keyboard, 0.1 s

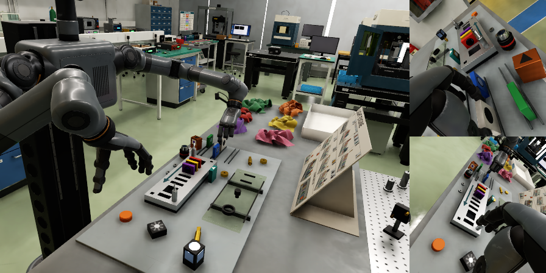R -171 360 562, -1 100 -1, 54 1 84, 96, tips 17 -13 122, 29 106 123, 6 107 125, -18 107 121. L 118 487 1096, 0 100 0, 29 0 96, 23, tips 15 -19 123, 26 -73 125, 6 -44 66, -13 -40 59. Base. Camera 545, 3 40 92, 100 -7 0

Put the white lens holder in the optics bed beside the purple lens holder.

L> a1 r10 s3 q1 x15 ring 0 -1 -1
